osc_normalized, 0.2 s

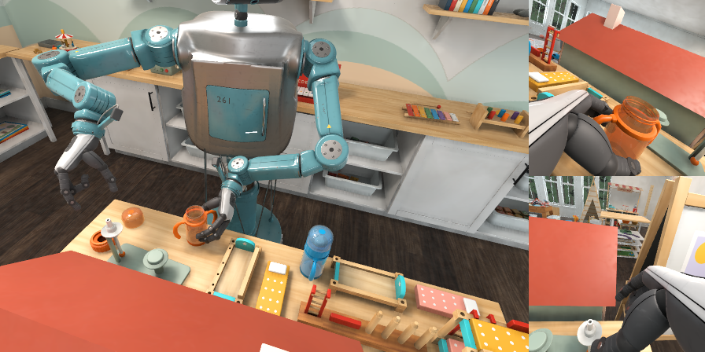R 542 -272 979, 32 43 -85, 80 -60 0, 45, tips 15 6 125, 15 87 126, 6 43 74. L 484 -65 830, 50 -76 -41, -84 -55 0, 53, tips 16 -11 124, 21 -78 125, 4 -79 125. Base. Camera 991 106 1440, -78 0 -63, -5 100 7

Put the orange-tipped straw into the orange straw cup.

[0.001, -0.004, 0.001, 0.000, 0.000, 0.000, 0.06, 0.000, 0.000, 0.000, 0.000, 0.000, 0.000, 0.000, 0.000, 0.000, 0.000, 0.000, 0.000, 0.000, 0.000, 0.000, 0.21, 0.000, 0.000, 0.000, 0.000, 0.000, 0.000, 0.000, 0.000, 0.000, 0.000, 0.000, 0.000]
